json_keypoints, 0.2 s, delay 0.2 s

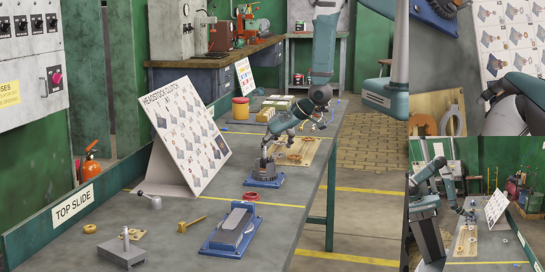R 303 413 47, 49 4 -87, -8 100 0, 51, tips 15 2 124, 15 92 125, 6 43 74. Base. Camera -1414 890 543, 96 -13 -25, -14 -99 -2
{"arm": {"points": [243.3, 408.7, 151.0, 305.4, 378.2, 46.8, 300.0, 448.6, 46.9], "thumb": [15.0, 1.9, 124.3], "index": [14.8, 91.5, 125.0], "middle": [6.4, 43.3, 74.1]}, "base": [0.0, 0.0, 0.000]}

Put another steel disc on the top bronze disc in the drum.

{"arm": {"points": [240.3, 406.6, 143.8, 306.2, 377.2, 41.7, 299.5, 447.4, 41.5], "thumb": [15.2, 1.4, 124.2], "middle": [6.4, 43.3, 74.0]}}
